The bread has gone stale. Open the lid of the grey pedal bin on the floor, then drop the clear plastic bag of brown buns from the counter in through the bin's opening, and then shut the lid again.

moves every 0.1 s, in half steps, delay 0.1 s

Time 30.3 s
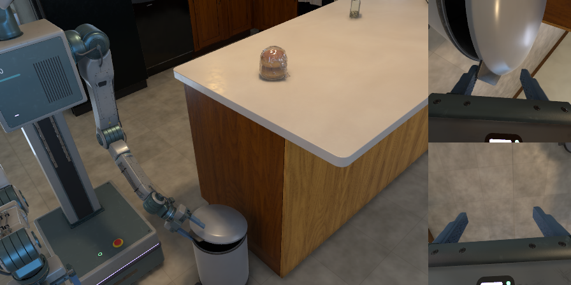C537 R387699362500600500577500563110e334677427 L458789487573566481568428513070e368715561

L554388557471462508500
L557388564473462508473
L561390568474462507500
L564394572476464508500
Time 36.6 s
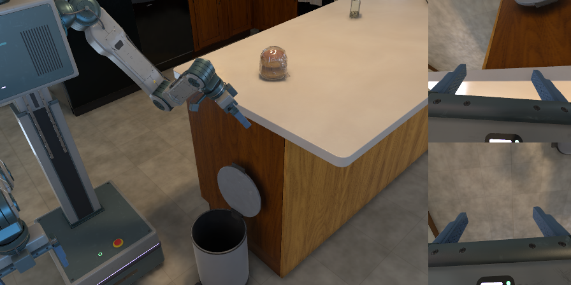C537 R387670363500600500577500563110e334650427 L507664500553584509469509595110e437669557

hold
hold
hold
hold
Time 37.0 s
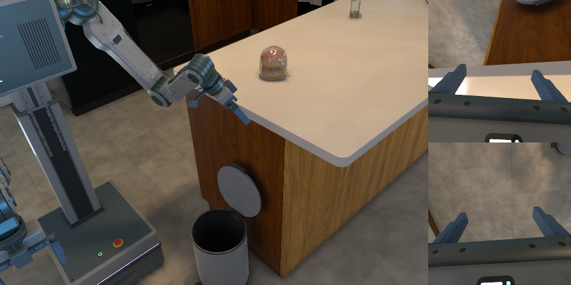C537 R387668363500600500577500563110e334646428 L507662500553584509469509595110e436665558

hold
L505488507499496502500
L515480515497494501500
L534466527495488502500
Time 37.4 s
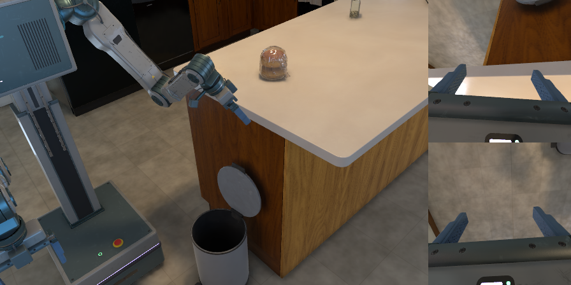C537 R387667363500600500577500563110e334646427 L507662500553584509469509595110e436665558

L549456539492486503500
L563444556489482503500
L570438573489480503500
L570432586489480503500
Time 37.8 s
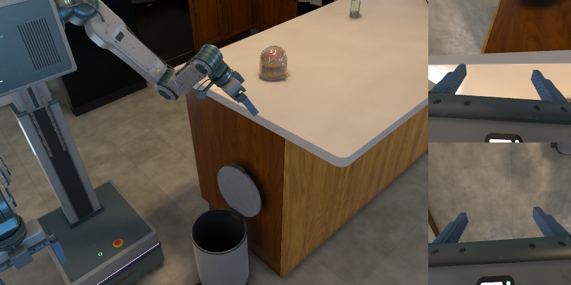C537 R387667362500600500577500563110e334646427 L514656505551586510462512592110e444659563

L564432597492482503500
L553436607496482500500
R497498501 L544440614500482500500
L534444621503480499500
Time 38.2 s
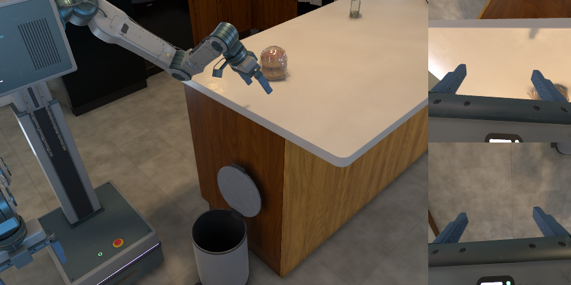C537 R387667363500600500577500563110e334646427 L525646520548587511453516587110e455646578

L526448627506480501500
L519454632509478500500
L515460634513478500500
L514464638518476500500
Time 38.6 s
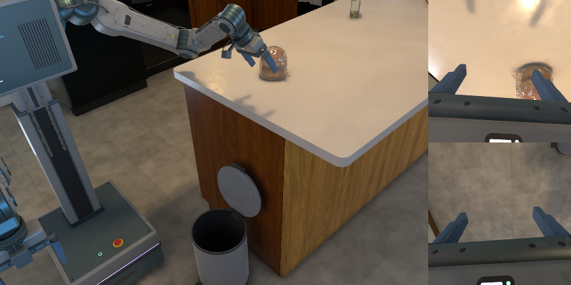C537 R387667363500600500577500563110e334646427 L531639540547587518443514581110e460632597

L515468636520476501500
L515474627520478501500
L513480613518480500500
L510484589513484500500
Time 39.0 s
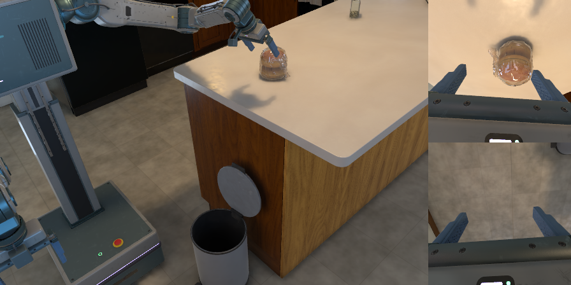C537 R387667363500600500577500563110e334646427 L533634561543584533433505574110e460613615

L505488564511488501500
L501492537
hold
hold
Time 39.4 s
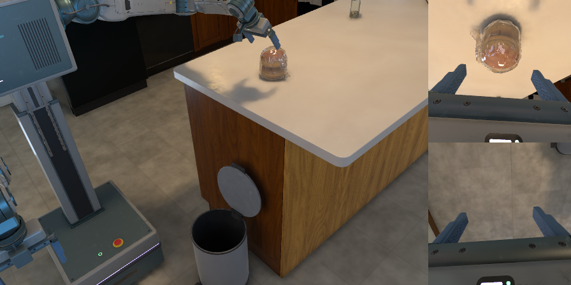C537 R387667363500600500577500563110e334646427 L535633573540582541428500569110e460600623

L495496504
hold
hold
hold
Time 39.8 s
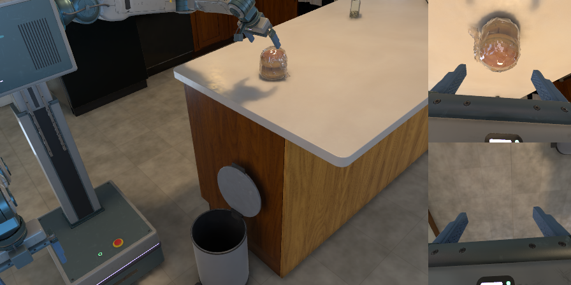C537 R388667363500600500577500563110e334646427 L535632574539582542427500569110e459599623

L501506507
L508520511
L517540520
L522556527
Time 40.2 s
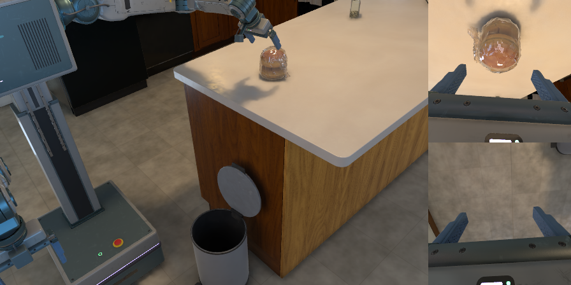C537 R387667363500600500577500563110e334646427 L536634575539582542427500569110e459599623

L526564532
L527564534
L525560534
L525556534
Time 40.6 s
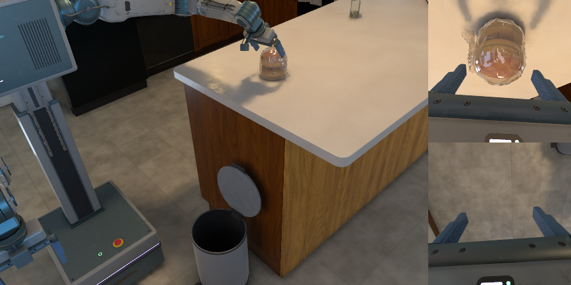C537 R388667363500600500577500563110e334646427 L541645579539582542427500569110e458602624

L523554530
L521550529
L517540524
L512532520500500500497
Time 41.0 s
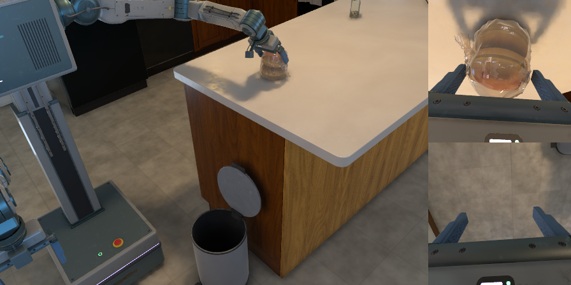C537 R387667362500600500577500563110e334646427 L545653584540582541428500569110e457606623

L506522514
L502516513
hold
hold
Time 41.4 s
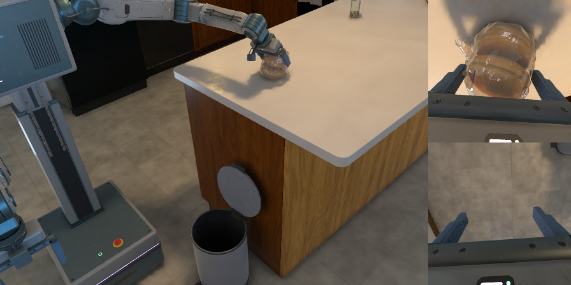C537 R387668362500600500577500563110e334646427 L547657585541582541428502569107e457608623

L496504507503498504497
hold
L495504506503498504497
L495500506
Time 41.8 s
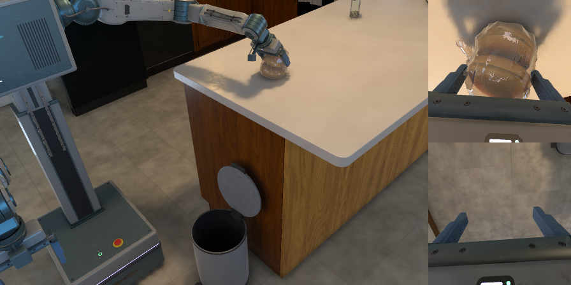C537 R387668362500600500577500563110e334646427 L547657585541582541428501569103e457609623

L491492504501498503497
L488478501
L484458496501498503497
L481442493
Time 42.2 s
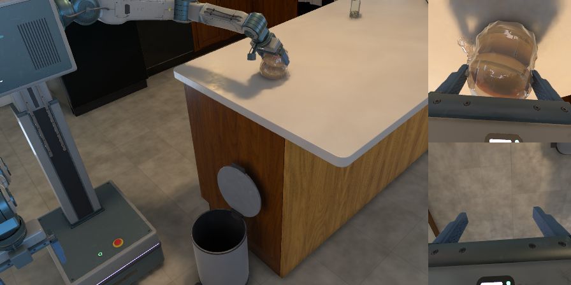C537 R387667363500600500577500563110e334646427 L547655585540582541427501569098e457608623

L481438493502500501497
L483446493502500501500
L487462495502500501497
hold
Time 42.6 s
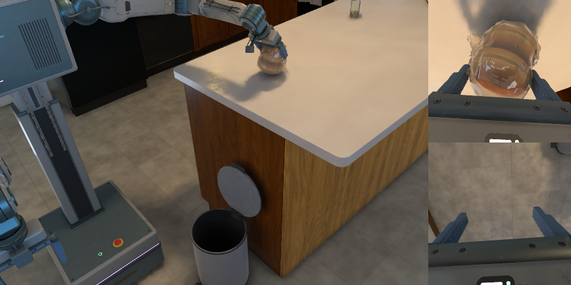C537 R388667363500600500577500563110e334646427 L545647584540582542427500569095e458601625

L493488501500500500497
hold
L496494503500500500497
hold
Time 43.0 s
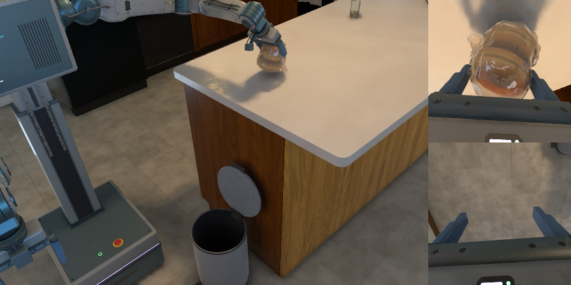C537 R388667363500600500577500563110e334646427 L544646583539582542427500569092e458600625

L495496502500500500497
hold
L495496502501500498497
hold
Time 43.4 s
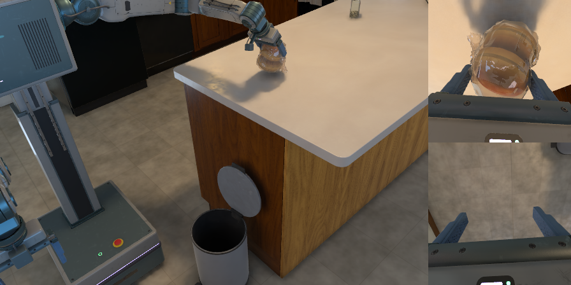C537 R387667363500600500577500563110e334646427 L544646583539582542427500569089e458601624

L495494502500500500497
hold
hold
hold
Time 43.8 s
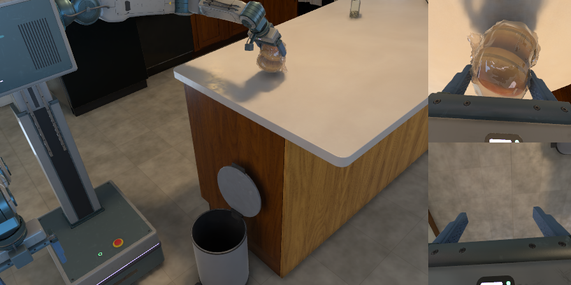C537 R388667363500600500577500563110e334646427 L544646583539582542427500569088e458601624

hold
hold
hold
hold
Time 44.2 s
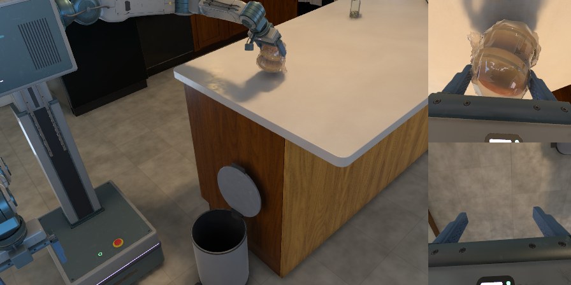C537 R388667363500600500577500563110e334646427 L544646583539582542427500569087e458601624

hold
hold
hold
hold
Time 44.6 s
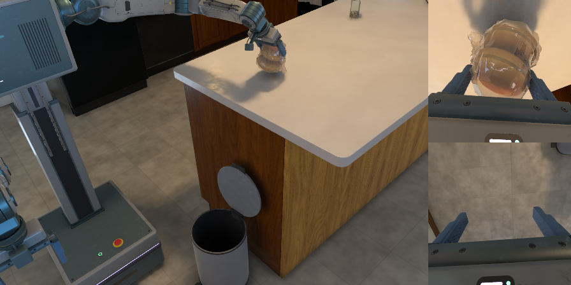C537 R388667363500600500577500563110e334646427 L544646583539582542427500569087e458601624

hold
hold
L494496503501500498497
hold
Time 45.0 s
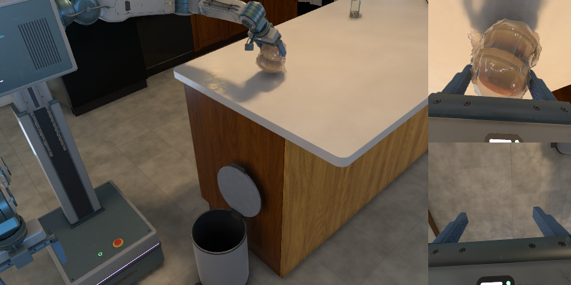C537 R388667363500600500577500563110e334646427 L544646583539582542427500569087e458601624

hold
L496494503
hold
hold
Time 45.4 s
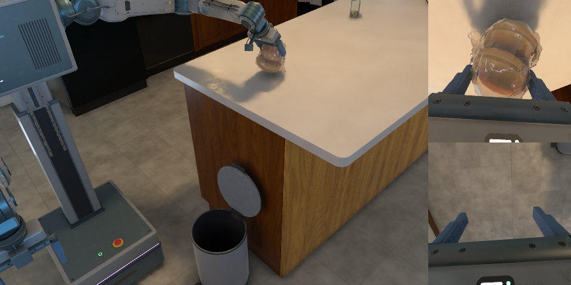C537 R387667363500600500577500563110e334646427 L544646583539582542427500569086e458600624

hold
L495496502
hold
hold
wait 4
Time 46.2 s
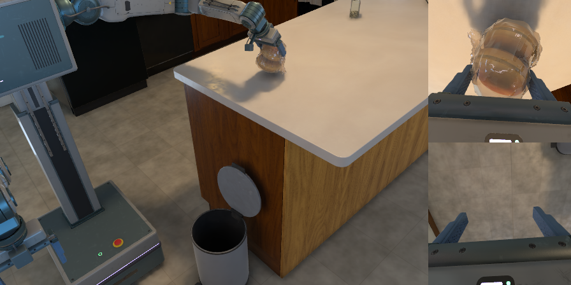C537 R388667363500600500577500563110e334646427 L544646583539582542427500569086e458601624

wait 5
L491492491498502499500
L486490475496506500500
L478484448493510501500
L470482423491516500500
L462476399487520500500
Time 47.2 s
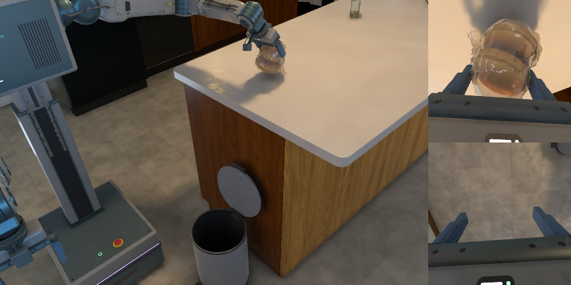C537 R387667363500600500577500563110e334646427 L543645578541583539430501571086e458602624

L457474380485524499500
L453472369482526500500
L450474363481528501500
L449476360481528501500
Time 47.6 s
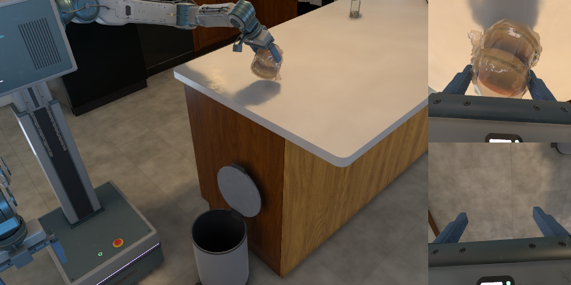C537 R388667363500600500577500563110e334646427 L537641559545585526439508579086e459613617

L449478360481528501500
L446482361481528501500
L443488362483528502500
L440496365486528502500
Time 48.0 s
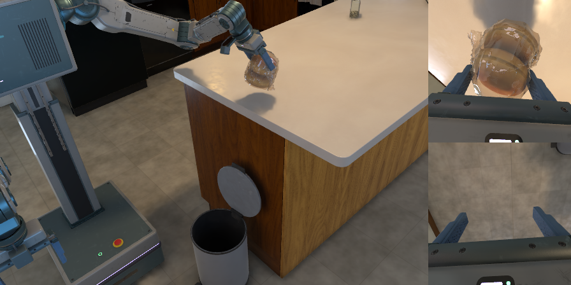C537 R388667363500600500577500563110e334646427 L529639537547588510452516586086e460628603

L438504368487528502500
L434516371490528502500
L432526376491528500500
L427538385494530499500
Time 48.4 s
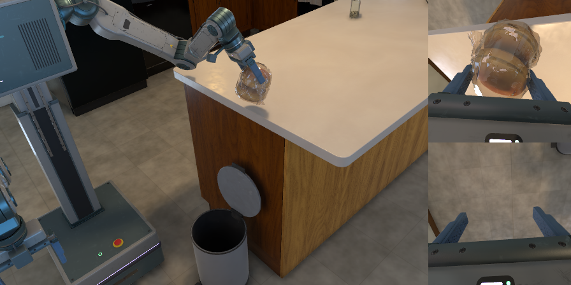C537 R387667363500600500577500563110e334646427 L520640515546589497466521592086e458641584

L428546397495530497500
L433550413497530494500
L440550430497528492500
L453540451499522493500
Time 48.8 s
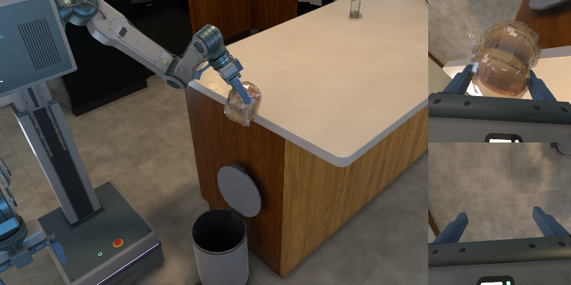C537 R387668362500600500577500563110e334646427 L510648499546588487482524595086e450653570

L467526469499518493500
L482514484
hold
hold
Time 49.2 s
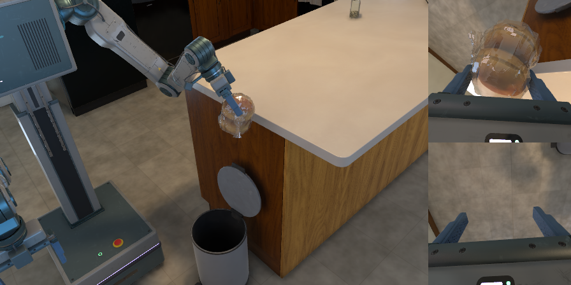C537 R387667363500600500577500563110e334646427 L505653493548586482492525597086e443660566

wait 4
L495494502
hold
hold
hold
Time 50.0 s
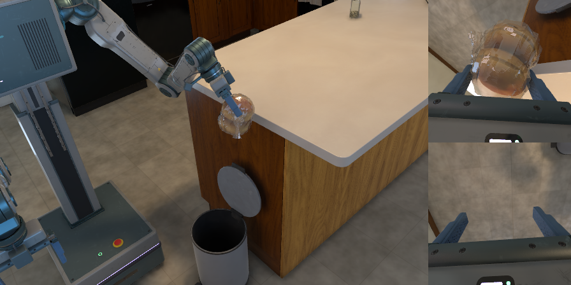C537 R387667363500600500577500563110e334646427 L504653493548586482492525597086e443660566

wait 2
R497500501 L497500501
R497510501e501510498 L497510501e497514492
R497526501e501526498 L497526501e499530493
R497546501e501544498 L497544501e499548493
R497560501e500554500 L498558499e496558495
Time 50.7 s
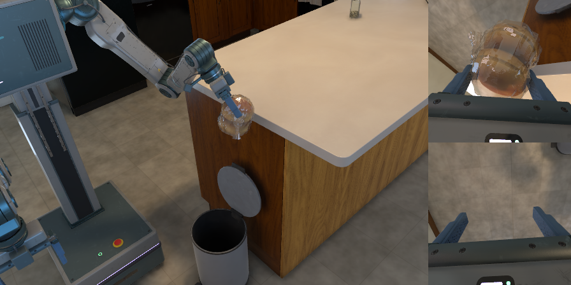C537 R387669363500600500577500563110e334648428 L504655493548586482492525597086e442662566

R498566499e500558500 L498564499e495562497
R497564501e500558500 L497562501e495562497
R497558501e501556498 L496556503e497560496
R497556501e501556498 L496554503e498560495
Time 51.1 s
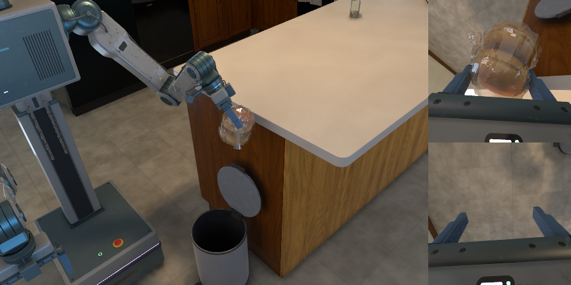C537 R388680362500600500577500563110e334657428 L504665493548586482492525597086e442671566

R497556501e501556498 L497554501e498560495
R497556501e501556498 L497554501e498560495
R497554501e501556498 L498554499e499558493
R497554501e501554498 L497552501e499558493
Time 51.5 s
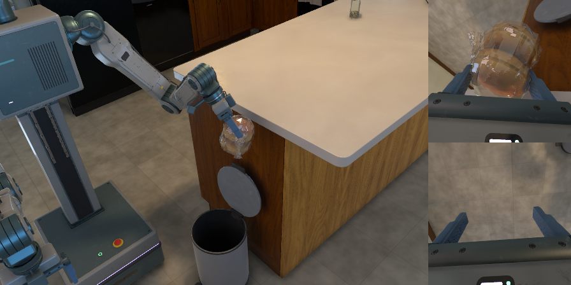C537 R387689362500600500577500563110e334667428 L504675493548586482492525597086e442681566

R497548501e502552496 L497546501e502556492
R497536501e505544496 L497534501e505548491
hold
hold
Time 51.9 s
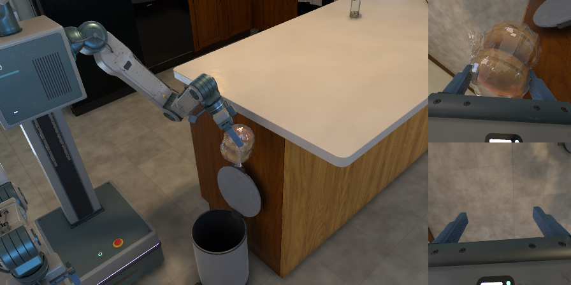C537 R387698363500600500577500563110e334676428 L504683493548586482492525597086e442690566

hold
hold
hold
hold
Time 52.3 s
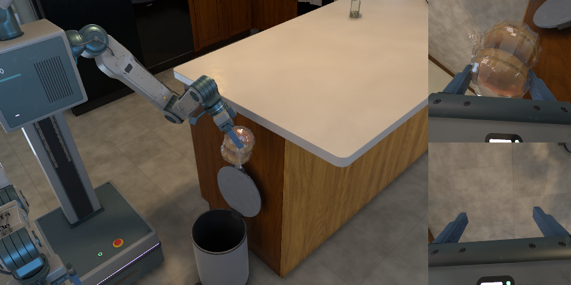C537 R387698363500600500577500563110e334677427 L504684493548586482492525597086e443691566

hold
L497498501
L495508502501504498500
L494522503502508496500
L487546504505514494500
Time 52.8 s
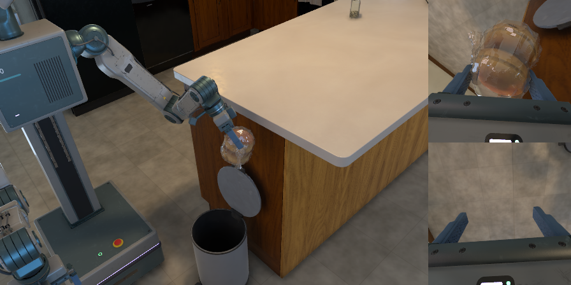C537 R387698363500600500577500563110e334677427 L504685493548586481493525597086e442691566

L478566507507518490500
L469590508508524489500
L462608512510526489500
L457620514509526491500
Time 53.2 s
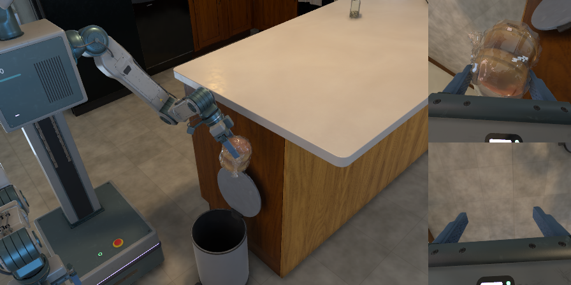C537 R387698363500600500577500563110e334677427 L501696494550584480504521598086e436696571

L454626514509524491500
L454628514508522493500
L451630515508522493500
L453628516508522493500
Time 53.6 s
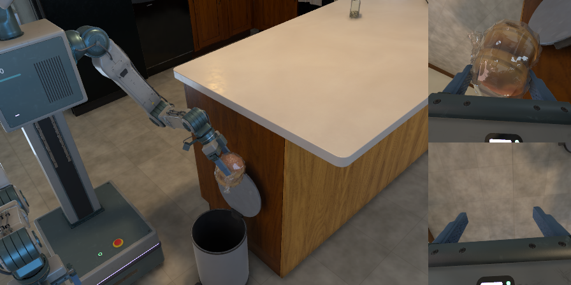C537 R387698363500600500577500563110e334677427 L494717496551583477518515597086e423703579

L452628518507520495500
L452628518507520495500
L450628517507520495500
L450628517507520495500
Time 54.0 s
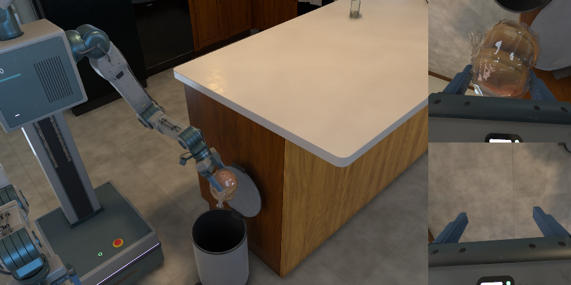C537 R387698363500600500577500563110e334677427 L487738498550583475530510595086e410708584

L450626517505520494500
L452626518505520494500
L450628517505518494500
L453628516507518495500
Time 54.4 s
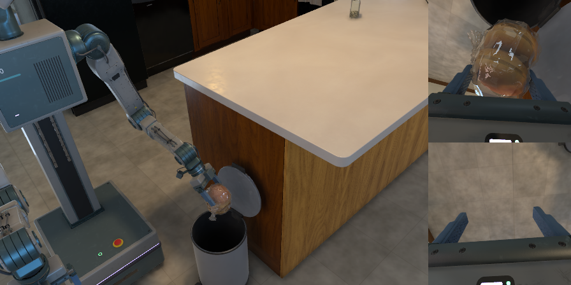C537 R387698363500600500577500563110e334677427 L479759501550582472540506591086e397710587

L456628515507518495500
L470628514506516497500
L484626510505512496500
L504624505504508497500
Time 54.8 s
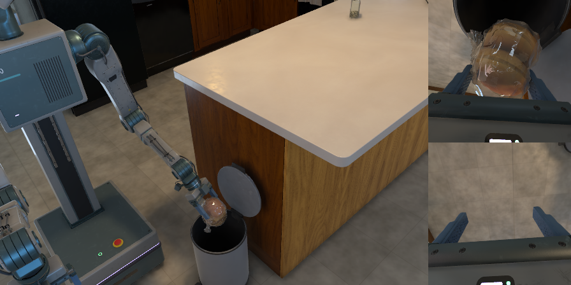C537 R387698362500600500577500563110e334677427 L473781503549582471549501587086e389712586

L516620499
L522614498
L521604495
L513590496
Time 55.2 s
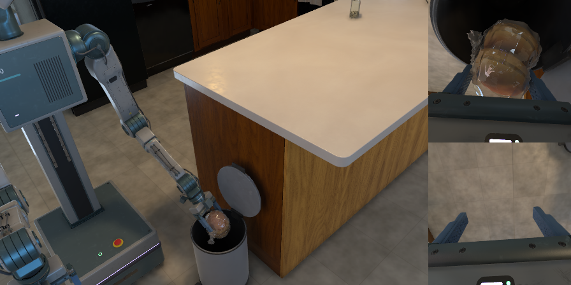C537 R387699362500600500577500563110e334677427 L476800503550582471551500586086e392713578

L508574497
L503554499
L500538500500500500524
L500520500
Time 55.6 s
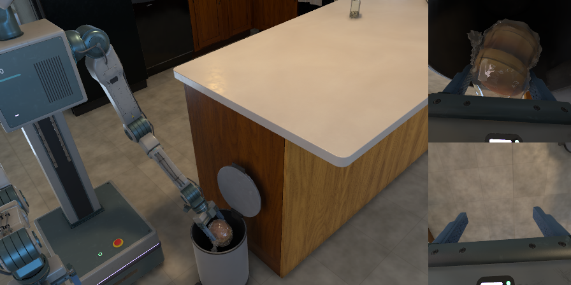C537 R387699362500600500577500563110e334677427 L477813502549582471551500586086e397713568

hold
hold
hold
hold
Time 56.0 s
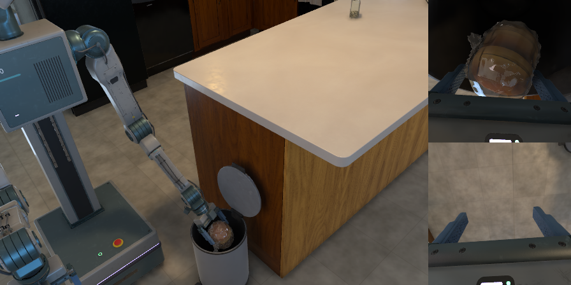C537 R387699362500600500577500563110e334677427 L478815502549582471551500586110e398713566

hold
hold
hold
hold
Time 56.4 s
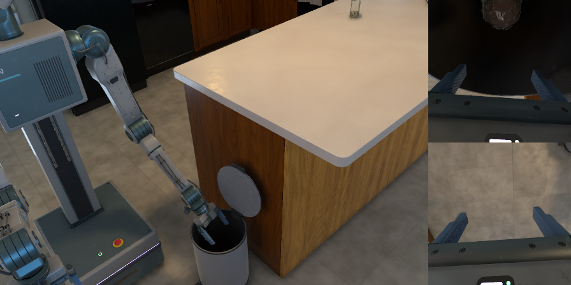C537 R387699362500600500577500563110e334677427 L478815502549582471551500586110e398713566

hold
L502498501
hold
hold
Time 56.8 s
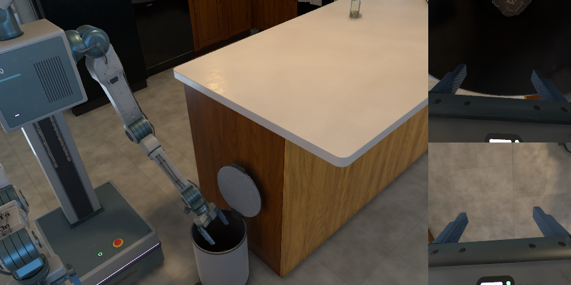C537 R387698362500600500577500563110e334677427 L478815502549582471551500586110e398713566

hold
hold
hold
L496486503
L493472505
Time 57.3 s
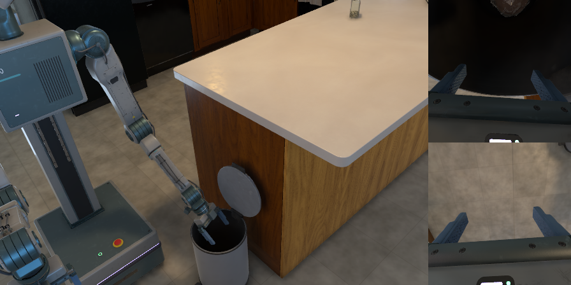C537 R387698362500600500577500563110e334677427 L478815502549582471551500586110e399713566

L486446509
L480422512
L476396515
L474380520501500498460
